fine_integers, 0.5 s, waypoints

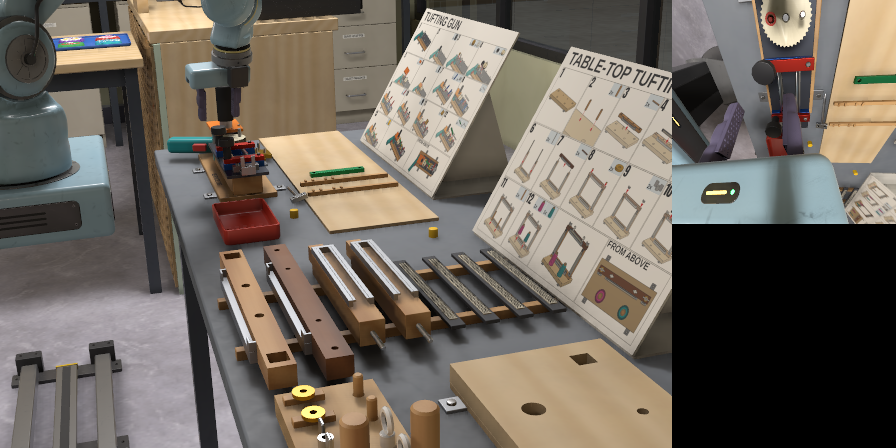R 408 185 888, -3 23 -97, 99 14 0, 48. Base. Camera 177 -1373 1218, 24 91 -33, 96 -27 -4
40829,18501,88797,-19450,-22283,-2200,4799,0,0,0

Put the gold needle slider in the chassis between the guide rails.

41764,21245,88781,-9104,-26980,-1210,4798,3,14,0
